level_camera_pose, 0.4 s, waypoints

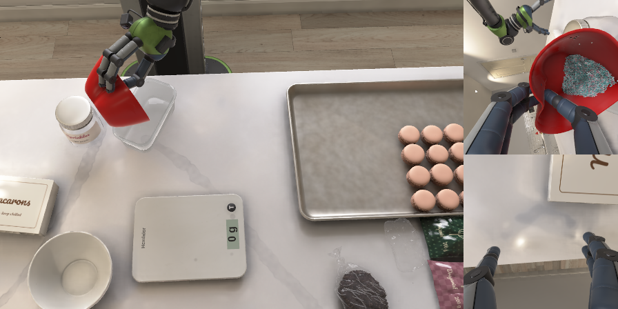R -581 846 369, 0 100 0, 5 0 -100, 126, tips 0 -75 146, 12 74 147, -12 74 147. L -215 688 468, -63 27 -73, 34 94 6, 1, tips 0 11 144, 12 -7 146, -12 -6 146. Camera 1791, 1 90 43, 100 -1 0
R355712342500600500505500400126t500500500i500500500m500500500 L446672367437527427534594506001t500500500i500500500m500500500

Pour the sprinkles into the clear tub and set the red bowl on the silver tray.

L448673369435518426526597500000t500480490i500518491m500516492
